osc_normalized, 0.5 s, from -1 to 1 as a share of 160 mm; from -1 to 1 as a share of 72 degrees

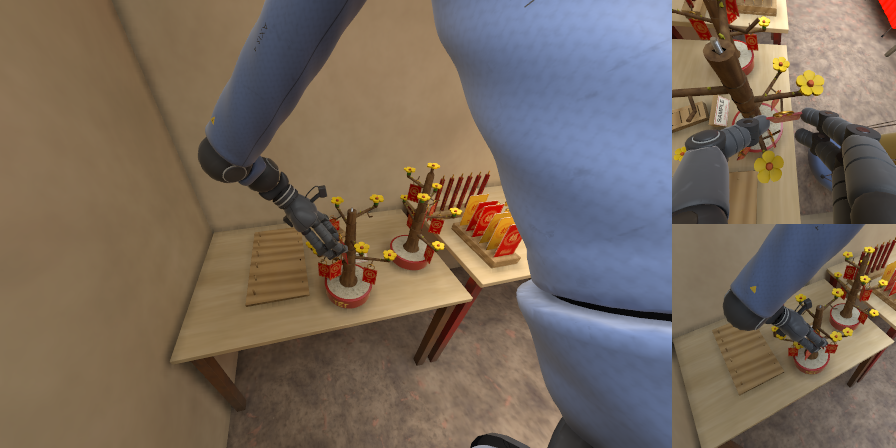R 595 -118 307, -12 -62 -78, -99 10 7, 36, tips 0 -30 176, 15 31 178, -15 26 177. Base. Head -12 37. Camera 141 -21 726, 78 -17 -60, -21 -98 0

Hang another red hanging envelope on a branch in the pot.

[-0.021, -0.041, -0.209, 0.018, -0.028, -0.037, 0.71, 0.000, 0.000, 0.000, 0.000, 0.000, 0.000, 0.000, 0.000, 0.000, 0.000, 0.000, 0.000, 0.000, 0.000]
